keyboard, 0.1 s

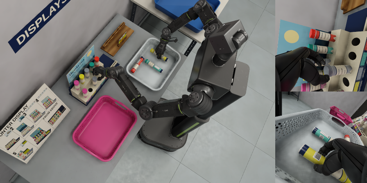R 409 1609 921, 17 98 -10, -54 0 -84, 23, tips 13 23 104, 20 59 105, 6 59 105, -8 34 53, -18 33 48. L -61 1457 651, -43 86 -28, 58 2 -82, 28, tips 12 -17 104, 21 -55 105, 6 -61 106, -8 -36 47, -18 -35 43. Base. Camera 1641, 13 93 36, 99 -14 0

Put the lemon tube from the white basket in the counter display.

R> a2 r18 s2 q1 j1 x15 thumb 0 1 0 index 0 -1 0 middle 0 -1 0 ring 0 0 -1 little 0 0 -1 L> d11 r13 s1 i1 e4 j1 z22 thumb 0 4 0 index 0 -5 1 middle 0 -4 0 ring 0 1 2
